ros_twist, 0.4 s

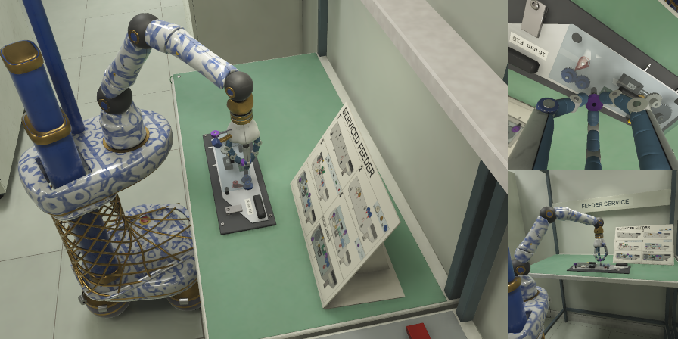R 252 -477 63, -1 0 -100, 39 92 0, 20, tips 0 -17 146, 17 9 146, -15 9 145. Base. Camera -319 -1511 1093, 37 64 -67, 83 -55 -7

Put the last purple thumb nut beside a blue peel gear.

twist: {linear: {x: -0.001, y: -0.002, z: -0.024}, angular: {x: 0.00, y: 0.00, z: 0.00}}
gripper: {position: 0.005}
thumb: {thumb_x: 0.000, thumb_y: 0.000, thumb_z: 0.000}
index: {index_x: 0.000, index_y: 0.000, index_z: 0.000}
middle: {middle_x: 0.000, middle_y: 0.000, middle_z: 0.000}
cmd_vel: {linear: {x: 0.000, y: 0.000}, angular: {z: 0.000}}
